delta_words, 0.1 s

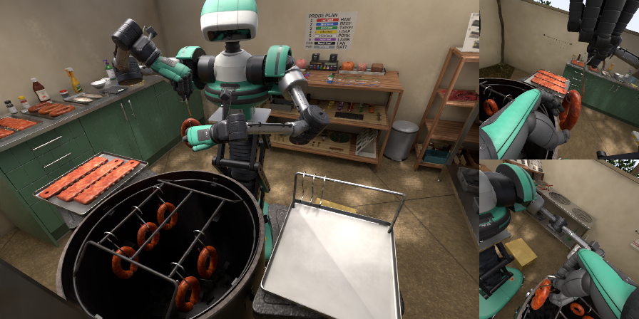R -188 252 747, 3 98 20, 99 -1 -13, 0, tips 14 43 124, 16 52 126, 6 45 66, -10 41 59, -21 41 54. L -161 387 722, -17 59 79, 98 5 17, 34, tips 15 -21 125, 24 -70 126, 7 -70 125, -10 -42 58, -22 -41 53. Base. Camera 1566, -3 56 83, 100 6 0

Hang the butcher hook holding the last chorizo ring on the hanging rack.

R up 1t502506498i501494498m500500499r500500500l500500500 L right 0 close 1t500498500i500499500m500499500r500501504l500501504 B500500500
